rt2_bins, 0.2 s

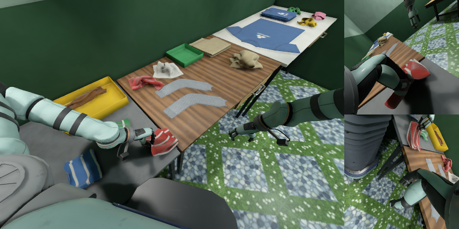R 423 -209 854, 0 -24 -97, 2 97 -24, 53, tips 13 7 104, 18 72 106, 3 72 105. L 317 173 852, 0 -26 -97, -79 59 -16, 0, tips 14 -21 104, 16 -34 102, 4 -33 103. Base. Head 14 49. Camera 121 20 1381, 56 16 -81, 25 -97 -3

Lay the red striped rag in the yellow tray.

0 128 128 128 128 128 128 87 128 128 128 128 128 128 128 128 128 129 128 130 128 128 128 255 128 128 128 128 128 128 128 128 128 128 128 128 128 128
